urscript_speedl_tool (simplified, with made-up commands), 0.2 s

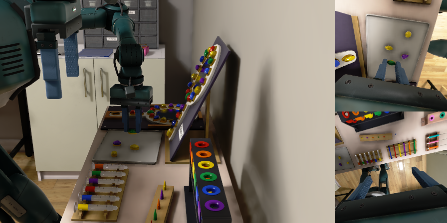R -162 169 590, 0 100 0, 1 0 -100, 110. L -98 434 1018, 0 100 0, -98 0 18, 24. Base. Camera 1290, 0 35 94, 100 -1 0

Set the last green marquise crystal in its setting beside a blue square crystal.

right: speedl(in_tool([0.000, 0.000, 0.000, 0.00, 0.00, 0.00]), a=5)
right: rq_move(0)
left: speedl(in_tool([-0.214, -0.091, -0.005, 0.00, 0.01, 0.57]), a=5)
left: rq_move(255)
set_base([0.000, 0.000, 0.00])
